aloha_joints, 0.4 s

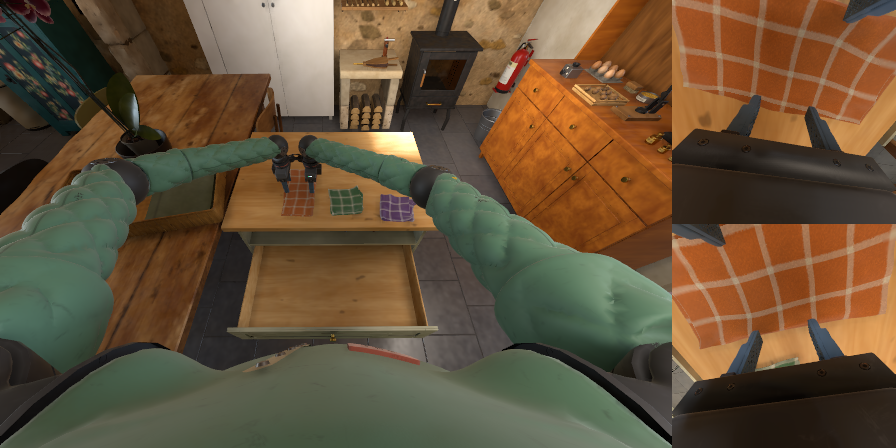R joints 62 5 -83 56 65 -76 -39, 894 113 824, 0 4 -100, 100 0 0, 64. L joints 67 33 -92 72 77 -69 -49, 894 227 825, 0 -3 -100, -100 0 0, 63. Torso joints 854. Base. Head 0 55. Camera 141 4 1601, 56 0 -83, 0 -100 0
[1.173, 0.584, -1.605, 1.249, 1.339, -1.200, -0.860, 0.57, 1.091, 0.094, -1.442, 0.980, 1.141, -1.333, -0.675, 0.59, 0.854, 0.000, 0.000, 0.000, 0.001, 0.959]

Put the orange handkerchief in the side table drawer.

[1.169, 0.581, -1.604, 1.243, 1.339, -1.197, -0.863, 0.60, 1.086, 0.092, -1.443, 0.976, 1.138, -1.329, -0.676, 0.59, 0.854, 0.000, 0.000, 0.000, 0.001, 0.959]
